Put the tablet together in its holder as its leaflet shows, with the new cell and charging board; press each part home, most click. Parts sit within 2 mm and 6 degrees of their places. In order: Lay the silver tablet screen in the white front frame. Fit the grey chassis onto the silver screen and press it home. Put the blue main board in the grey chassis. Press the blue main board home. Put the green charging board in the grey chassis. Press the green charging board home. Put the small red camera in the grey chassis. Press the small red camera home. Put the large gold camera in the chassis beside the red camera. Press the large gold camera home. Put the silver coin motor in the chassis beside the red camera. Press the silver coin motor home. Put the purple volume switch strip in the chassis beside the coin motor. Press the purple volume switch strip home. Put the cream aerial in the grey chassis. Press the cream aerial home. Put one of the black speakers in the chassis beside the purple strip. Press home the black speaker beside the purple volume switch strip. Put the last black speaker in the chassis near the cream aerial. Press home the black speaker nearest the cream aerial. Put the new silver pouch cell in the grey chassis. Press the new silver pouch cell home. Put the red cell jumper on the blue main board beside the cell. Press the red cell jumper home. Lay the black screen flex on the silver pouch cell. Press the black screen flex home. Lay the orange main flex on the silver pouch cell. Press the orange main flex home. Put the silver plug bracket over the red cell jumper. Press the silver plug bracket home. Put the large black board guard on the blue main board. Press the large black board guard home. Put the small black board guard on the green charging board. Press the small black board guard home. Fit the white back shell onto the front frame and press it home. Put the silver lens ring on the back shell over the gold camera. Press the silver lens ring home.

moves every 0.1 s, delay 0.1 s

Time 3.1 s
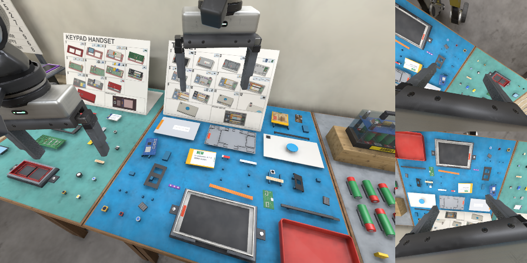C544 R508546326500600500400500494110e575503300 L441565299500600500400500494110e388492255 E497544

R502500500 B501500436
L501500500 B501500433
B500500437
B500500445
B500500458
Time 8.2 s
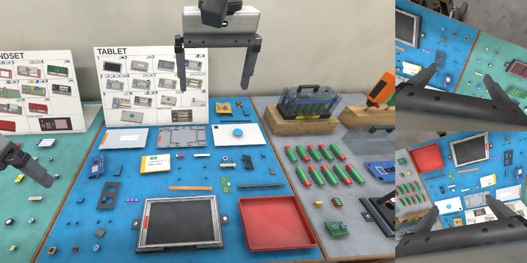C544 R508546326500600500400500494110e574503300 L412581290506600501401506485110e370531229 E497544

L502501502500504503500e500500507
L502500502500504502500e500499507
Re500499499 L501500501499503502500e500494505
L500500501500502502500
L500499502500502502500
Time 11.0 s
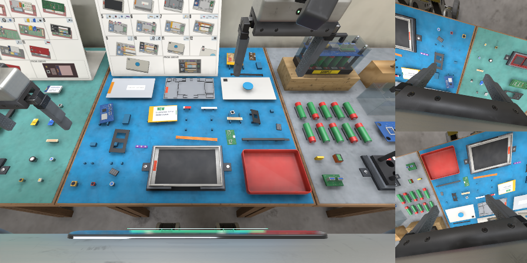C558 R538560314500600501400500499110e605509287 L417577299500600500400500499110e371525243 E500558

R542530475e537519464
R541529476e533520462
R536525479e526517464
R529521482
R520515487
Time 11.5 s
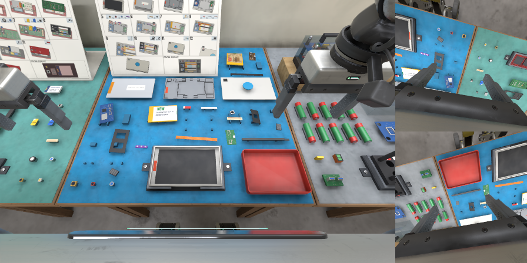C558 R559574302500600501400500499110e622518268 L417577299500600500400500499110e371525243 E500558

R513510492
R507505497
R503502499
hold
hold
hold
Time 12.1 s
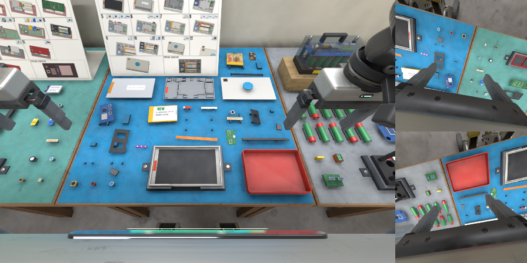C558 R562577300500600500400500499110e624520263 L417577299500600500400500499110e371525243 E500558

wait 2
R502502502500506500500 L505504510500507500500
R503505505500514500460 L512509522500515500500
R505509509499522500460 L519515534500522501500
R506511511500527500460 L523519543500528501500
R507511512500530500482 L526520548500531500500
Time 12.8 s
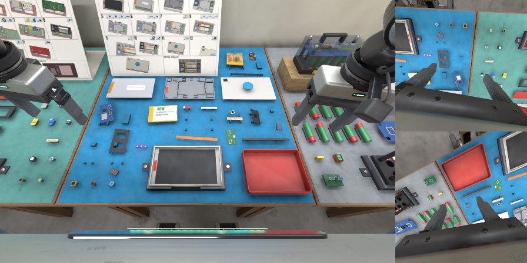C558 R564580303500600500404500528059e624522264 L424583312500600500404500530110e375526259 E500558

R508511512500532500500 L527521549500532500500
R508512512500532500500 L527521550501533500500e529504548
R507512512500531500500 L527521550501533500500
R507512512500531500500e499501503 L527520550501533500500
R507512512500532500500e499500503 L527521550500533500500
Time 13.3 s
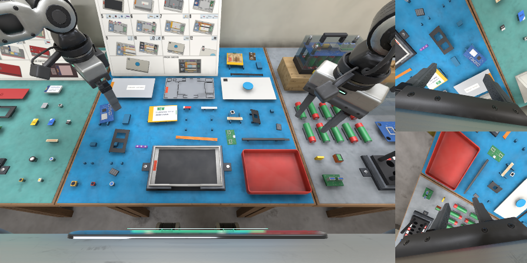C558 R568587310500600499436500577052e624524265 L438594339499600499439500579110e392529285 E500558

R507512512501532500500e499499502 L526521550500533500500
R507511511500531500500e499502503 L526521548501532500500
R507509511500527500500 L523517544501528499500
R506508509500523500500 L520514537501524500500
R504506506500516500500 L514511526501517500500
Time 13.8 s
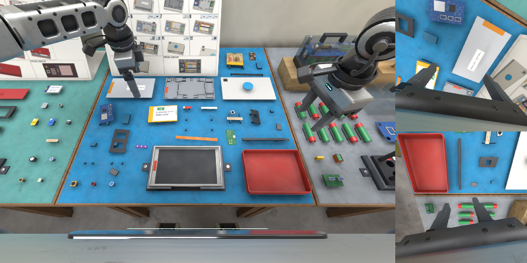C558 R572592316500600500485500599052e623524267 L451604363500600499489501599110e417536302 E500558

R502504504500510500500 L508506517501510500500
R500502502501505500500 L503502509501505500500
R500500501 L502501504
hold
L500500500500500500500
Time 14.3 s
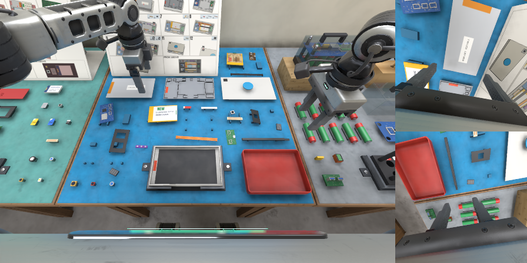C558 R572593317500600500494500600052e623525267 L454606368499600500499500600110e424537304 E500558

hold
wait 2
L500509501500501499500
L500517501
L501520500
L500517500
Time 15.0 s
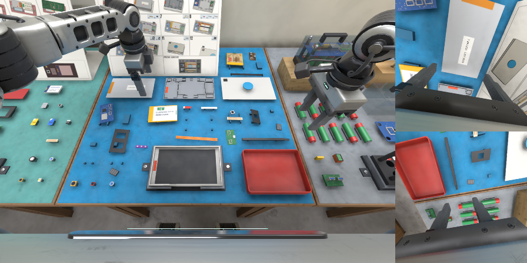C558 R572593317500600500494500600052e623525267 L454612368500600500500500600110e425540304 E500558

L500513500
L500508500
L500505500
hold
hold
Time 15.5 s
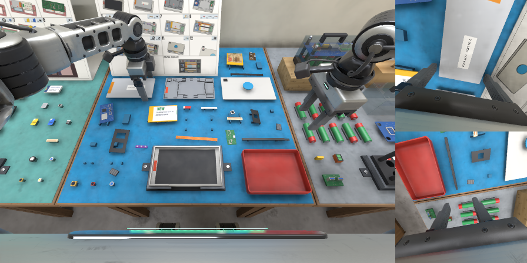C558 R572593317500600500494500600052e623525267 L454616368500600500500500600110e427543304 E500558

L500500501501500500486
hold
L500500500500500500500
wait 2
L500500500500500500495
hold
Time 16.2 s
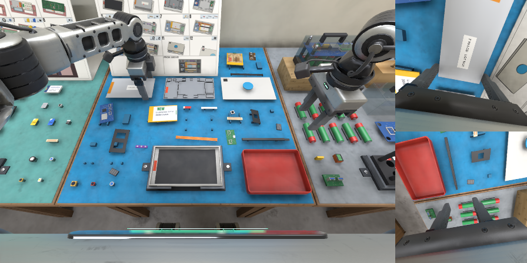C558 R572593317500600500494500600052e623525267 L454616368500600500500500600099e427543304 E500558

hold
L500496500
L500492499
L502483497
L507477491e486484498
L517480475e479485496
L528488459e477489494
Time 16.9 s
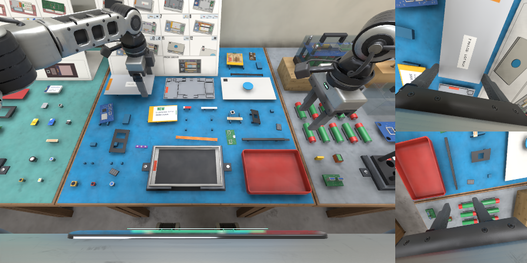C558 R572593317500600500494500600052e623525267 L456609365500600501500499600099e420537303 E500558

L534496451
L536499449
L536500448
L536500447
L537500448
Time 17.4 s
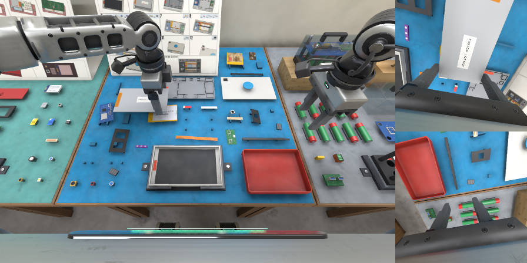C558 R572593317500600500494500600052e623525267 L474606339500600501500499600099e415536301 E500558

L537500448e515499506
L536500448499500501500e519501507
L536500449e523506507
L536500449e527508507
L535500450e532507507
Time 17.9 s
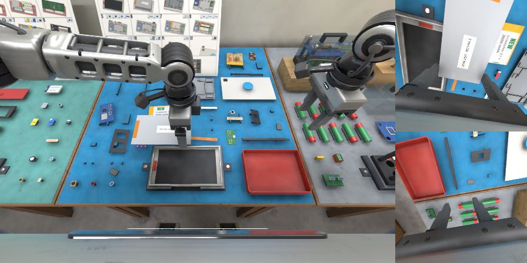C558 R572593317500600500494500600052e623525267 L494607311500600500500500600099e426539304 E500558

L531504455e532509505
L526508463e529509503
L516512477
L507513491
L501509498
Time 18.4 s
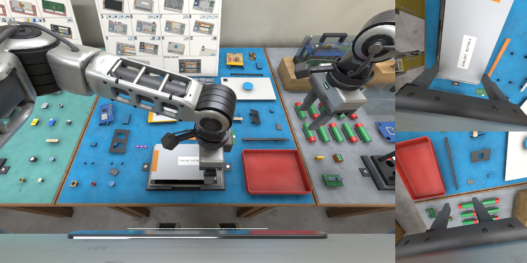C558 R572593317500600500494500600052e623525267 L507610292499600500500500600099e438543305 E500558

L500505499
hold
hold
hold
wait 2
L501498501500500497500
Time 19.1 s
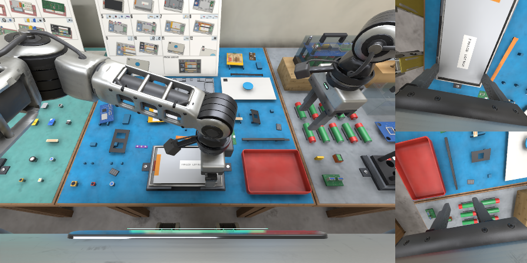C558 R572593317500600500494500600052e623525267 L508612292500600500500500600099e438544305 E500558

L502497501499500495500
L502498500499500494500
L501499500499500495500
L500501500499500497500
L500502500
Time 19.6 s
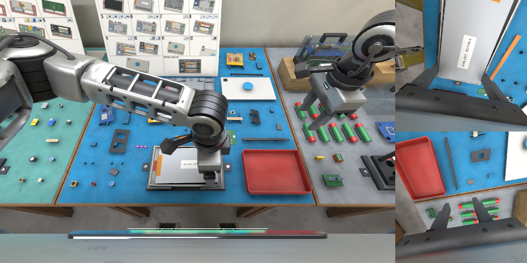C558 R572593317500600500494500600052e623525267 L508612292509600498500502600099e434545304 E500558

L500502501
L499501503
L498500502501500500500
L497500500502500500500
L498500499
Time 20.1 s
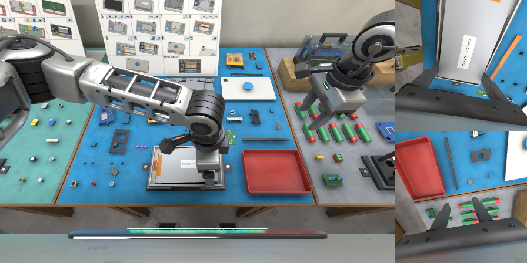C558 R572593317500600500494500600052e623525267 L508612292509600500500500600099e433545304 E500558

L499500499501500500510
L500500500500500500507
hold
hold
hold
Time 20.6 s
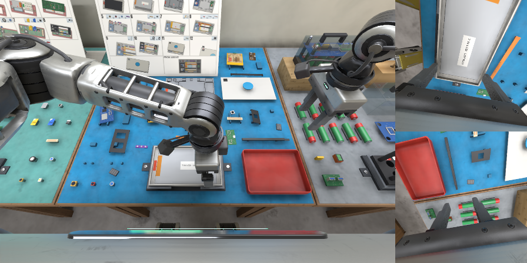C558 R572593317500600500494500600052e623525267 L508612292509600500500500600106e433545304 E500558

L500499499
L500498499
L500498500
hold
hold
L500500500500500500460
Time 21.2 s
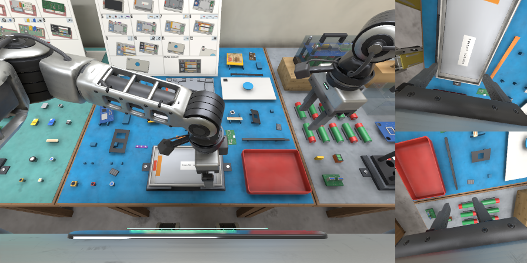C558 R572593317500600500494500600052e623525267 L508612292509600500500500600106e433545304 E500558

L500500500500500500460
L500500500500500500462
hold
L498500500
L488500500500500502500
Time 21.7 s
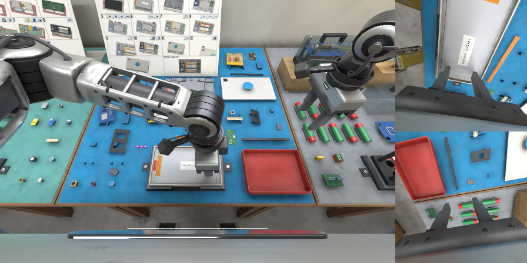C558 R572593317500600500494500600052e623525267 L508612292509600500500500600050e432545304 E500558

L477500500500499504500
L469500500500499506500
L467501500500500506500
L476505500500500504500
L489509500
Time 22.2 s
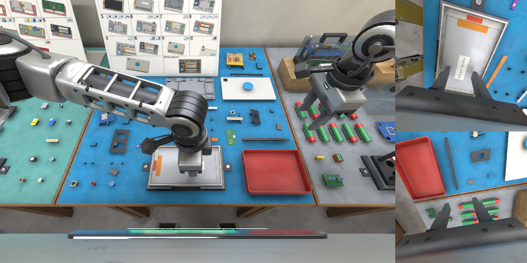C558 R572593317500600500494500600052e623525267 L494612292501600500500500600050e423543302 E500558

L497507500500500501500
L500503501
L500502500
L500503500
hold
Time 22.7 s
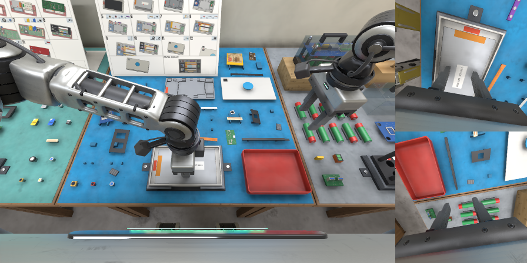C558 R572593317500600500494500600052e623525267 L492615292500600500500500600050e423544302 E500558

hold
L500498500
L500493501500499500500
L501484505500497500500
L501478512500493500540
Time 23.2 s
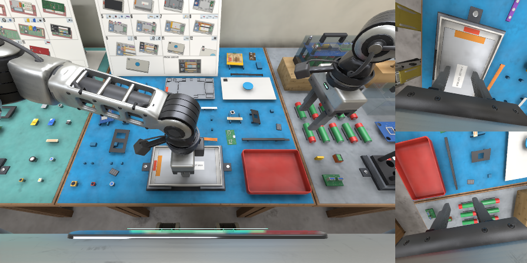C558 R572593317500600500494500600052e623525267 L493612293500600500498500600050e423542302 E500558

L500483528500482500540
L501491544500472500540e498493501
L501497552500468500530e503495502
L502499554500467500500
L502499554501466500500
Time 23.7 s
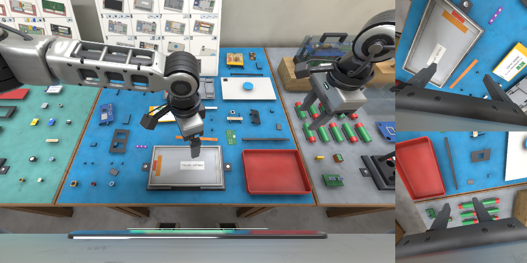C558 R572593317500600500494500600052e623525267 L493606315500600500451500587110e423539303 E500558

L501499554501466500500
L501500553500467500500
L501500553500467500500
L502499554501467500500e527497505
L502499553501467500500
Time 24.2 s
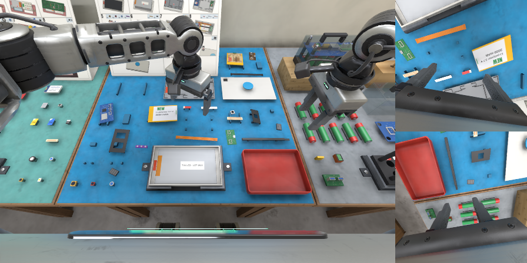C558 R572593317500600500494500600052e623525267 L494606344500600499409500541110e434540306 E500558

L502499548501470500500
L501500540501475500500
L501500529501483501500
L501500518501490501500
L501500509501495500500
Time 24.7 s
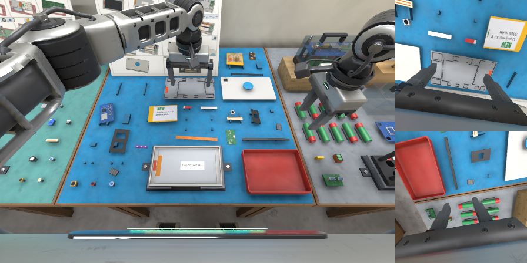C558 R572593317500600500494500600052e623525267 L494606363500600499400500502110e452540306 E500558

L500500504501498500500
hold
hold
hold
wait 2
L500509500500499500500
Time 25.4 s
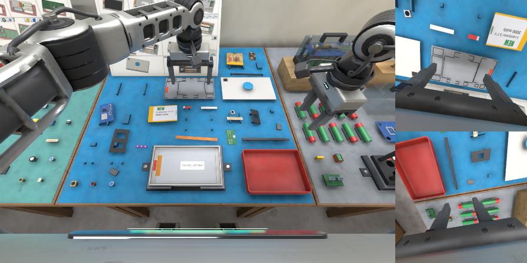C558 R572593317500600500494500600052e623525267 L494606364500600500400500500110e453540306 E500558

L500517501
L501520501
L501517500
L500513500
L500508500
